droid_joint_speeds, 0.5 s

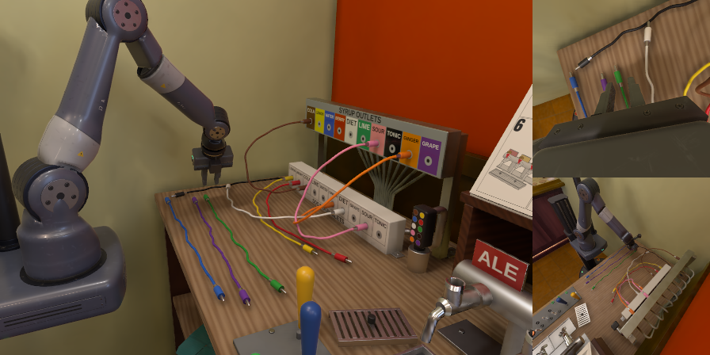R joints -20 33 98 41 43 -95, 452 250 956, 4 50 -87, 100 -8 0, 26. Torso joints 518. Base. Camera 164 -813 1335, 38 86 -32, 91 -41 0

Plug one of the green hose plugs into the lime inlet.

[-0.08, 0.06, -0.02, 0.01, -0.05, 0.02, 0.77, 0.000, 0.000, 0.000, 0.000]
